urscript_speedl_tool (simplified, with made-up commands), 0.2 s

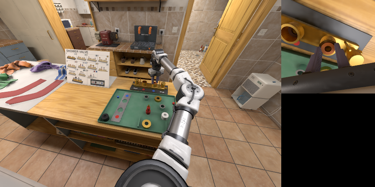R 117 445 639, 1 100 1, 92 -1 39, 30. Base. Camera 1381, 0 67 74, 100 0 0

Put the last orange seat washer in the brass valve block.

speedl(in_tool([0.000, 0.000, 0.000, 0.00, 0.00, 0.00]), a=5)
rq_move(151)
set_base([0.000, 0.000, 0.00])
